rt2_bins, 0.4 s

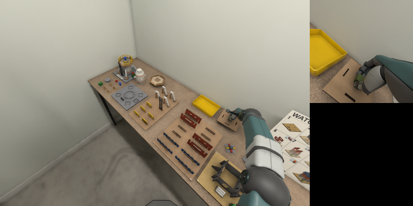R 446 698 37, -10 9 -99, 66 76 0, 17, tips 15 32 124, 24 64 125, 7 64 125. Base. Head 91 50. Camera -61 251 732, -1 64 -77, 100 1 0

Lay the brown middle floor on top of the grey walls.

0 99 107 154 128 128 134 250 128 128 128 128 128 128 128 128 128 128 128 128 128 128
